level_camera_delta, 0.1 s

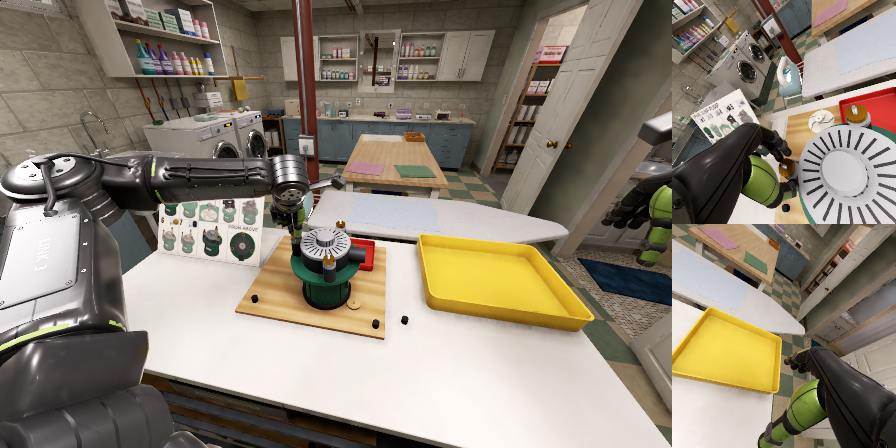R 470 215 290, 0 100 -1, 50 1 87, 96, tips 15 -12 123, 21 106 124, 4 106 125, -13 107 122, -28 104 102. L -106 346 482, -1 100 -1, 34 -1 -94, 33, tips 15 -23 124, 24 -71 125, 6 -71 125, -10 -40 64, -22 -40 58. Base. Camera 1424, 0 55 84, 100 0 0

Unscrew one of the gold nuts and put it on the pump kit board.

R499500500500500500500 L499501500499552499501t500500500i500500500m500500500r500500502l500500500 B500500500
